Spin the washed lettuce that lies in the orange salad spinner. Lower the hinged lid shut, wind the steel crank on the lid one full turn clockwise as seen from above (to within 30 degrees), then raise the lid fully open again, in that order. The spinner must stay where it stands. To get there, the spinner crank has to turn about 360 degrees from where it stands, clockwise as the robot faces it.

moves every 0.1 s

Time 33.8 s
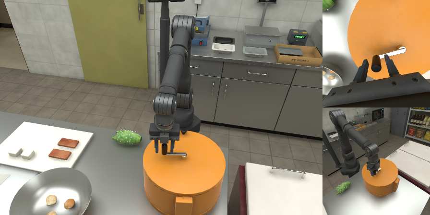C537 R503684421500600500600500497048

hold
hold
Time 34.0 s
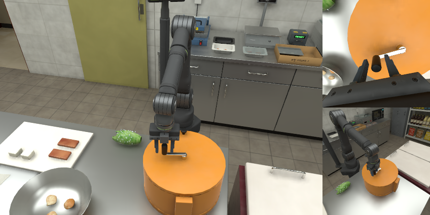C537 R503684421500600500600500497048

hold
hold
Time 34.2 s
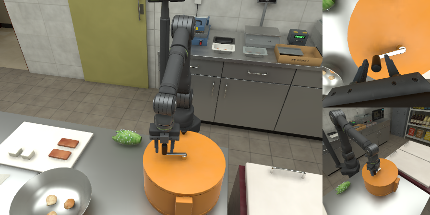C537 R503684421500600500600500497048

R500489500500490500500
R500477500499478500500
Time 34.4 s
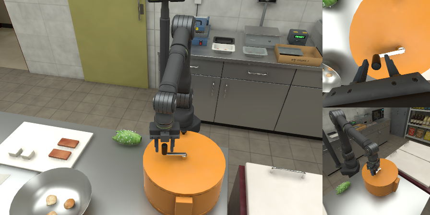C537 R503681421500600500600500507048

R500472501499465501500
R501473503499453501500
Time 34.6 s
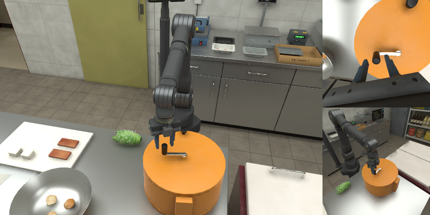C537 R503675421500600499593501536048

R504479506499447501500
R506486509499446501500
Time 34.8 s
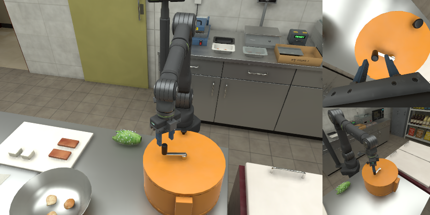C537 R504671423500600498571502570048

R508491512499445502500
R510495516499446502500
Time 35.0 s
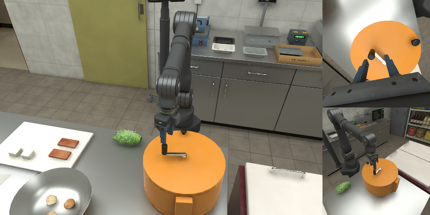C537 R506669426499600497538503592048

R513497521499444502500
R515499524499445502500
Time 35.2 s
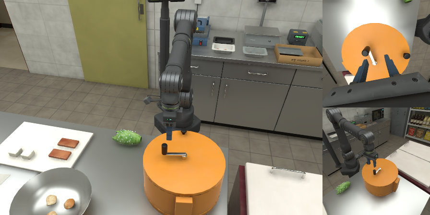C537 R509669431500600495497505600048

R517502527499445503500
R518505529499446503500
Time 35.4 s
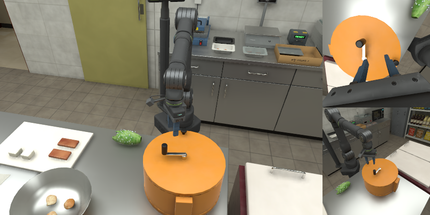C537 R513669437499600494457505590048

R520509533499445503500
R521513534499445504500
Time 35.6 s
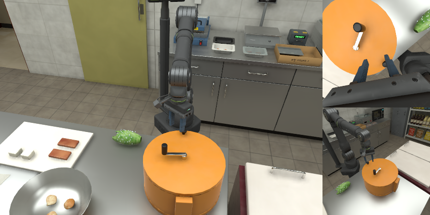C537 R517672444500600493424504565048

R522520535499445504500
R520526532499449504500
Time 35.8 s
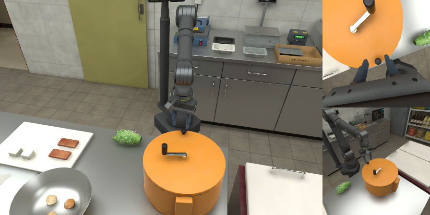C537 R522677452500600492405502530048

R515533524500465503500
R509536514500483501500
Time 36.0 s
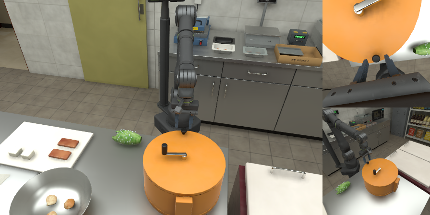C537 R525684456499600491400500509048

R504531506
R501520501500499500460
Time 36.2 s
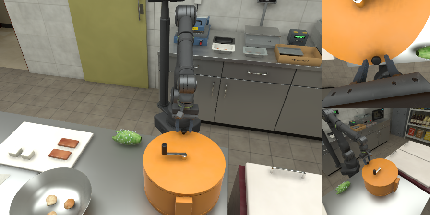C537 R525690457500600491400500506048

R500511499500500500460
R500503500500500500460
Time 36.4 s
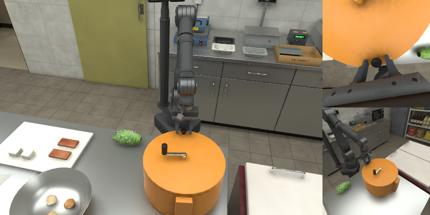C537 R525692457500600491400500505048

hold
hold
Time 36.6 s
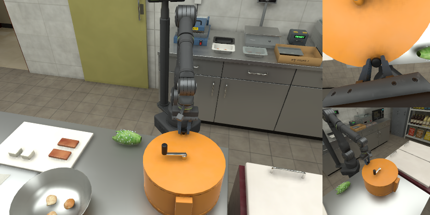C537 R525692457500600491400500505028

R500500500500500500472
hold
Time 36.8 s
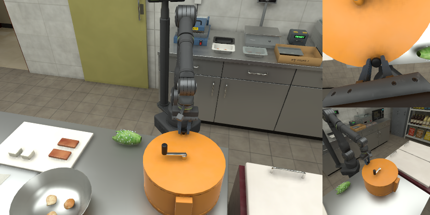C537 R525692457500600491400500505027

hold
hold
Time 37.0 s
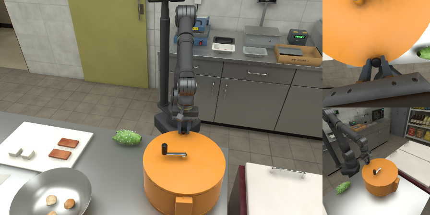C537 R525692457500600491400500505027

hold
hold
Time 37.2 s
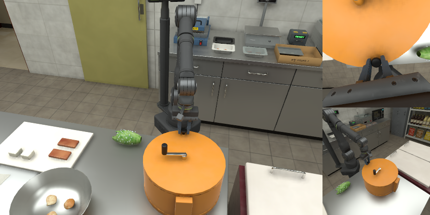C537 R525692457500600491400500505027

hold
hold
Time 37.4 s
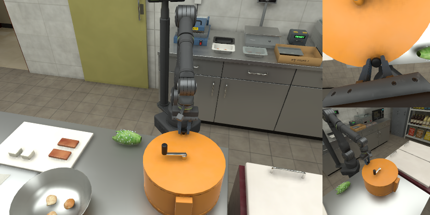C537 R525692457500600491400500505027

hold
hold
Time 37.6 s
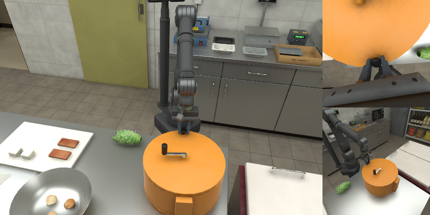C537 R525692457500600491400500505027

hold
hold
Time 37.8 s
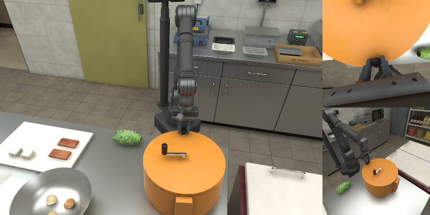C537 R525692457500600491400500505027

hold
hold
